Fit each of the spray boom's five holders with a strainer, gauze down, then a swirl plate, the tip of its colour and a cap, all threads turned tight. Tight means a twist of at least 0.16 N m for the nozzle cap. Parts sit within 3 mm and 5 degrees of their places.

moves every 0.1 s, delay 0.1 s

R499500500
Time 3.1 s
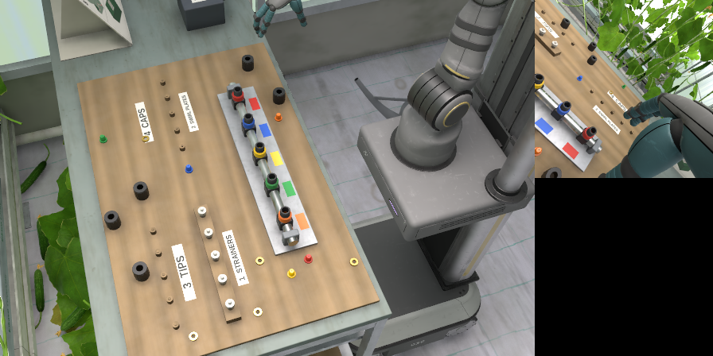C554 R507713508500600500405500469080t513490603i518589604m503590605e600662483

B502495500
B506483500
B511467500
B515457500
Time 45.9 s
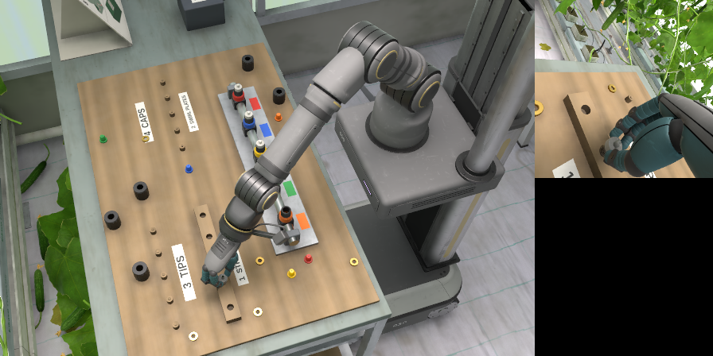C554 R478762385500600500427500432010t512527604i520551606m505549604e545678455

R516471518i499492498m500498500
R526467529
R536466538t501508497
R542468544t502509497i498491497
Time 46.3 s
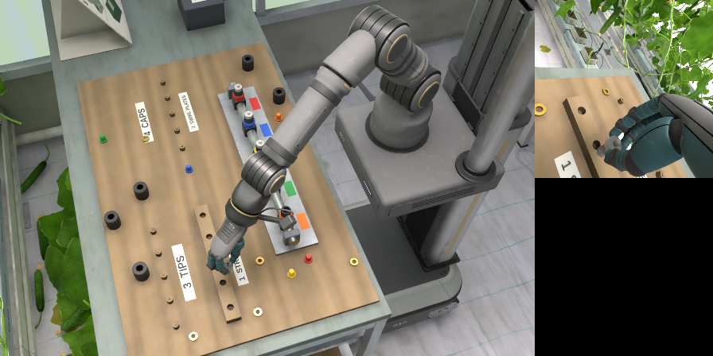C554 R483752391499600499427499432009t513528604i521551606m505548605e553670463

R545472547m500497499
R546478549
R545486547
R541494544
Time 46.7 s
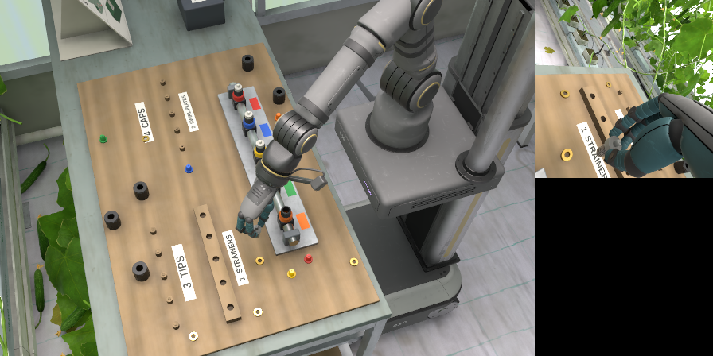C554 R498744407499600499427499432009t513527604i521551606m505548605e569663477

R532501534501500499500
R521505524
R511505513
hold
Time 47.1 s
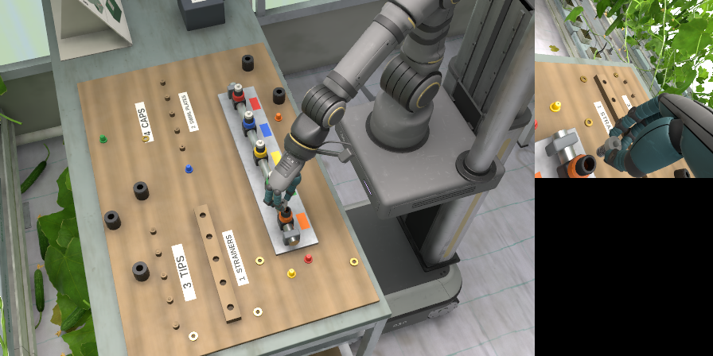C554 R508744418499600500427499432009t513527604i521551606m505548605e579662485

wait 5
R499500500
hold
hold
R498504501497500500500i497490496m501498499
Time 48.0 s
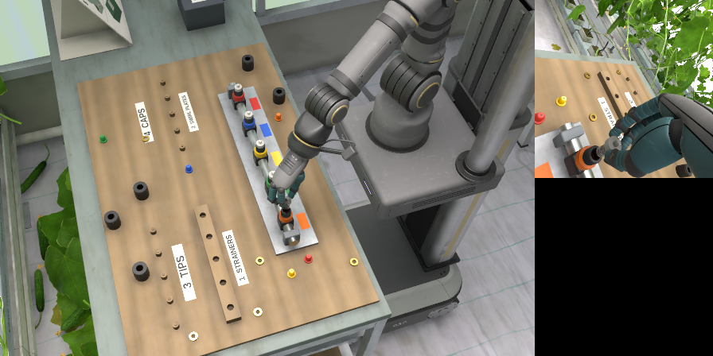C554 R509744418500600500427500432009t513527604i521551606m505548605e579662485

R498508502494500500500
R498512502
R498512502i498492497m500499499
R499512501
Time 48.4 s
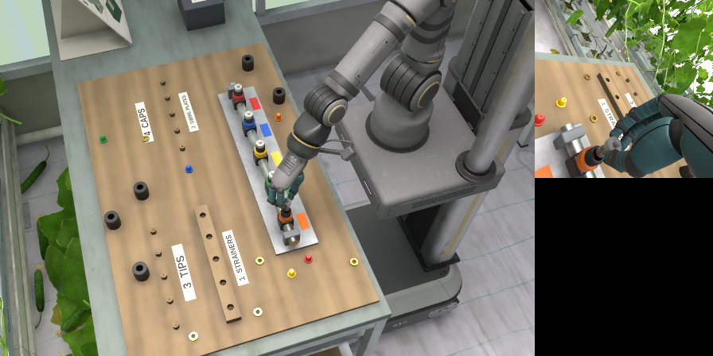C554 R509747419500600495427496432010t513526604i520550605m506548605e578662485

R499512501
R499511501
R499510501
R499508500
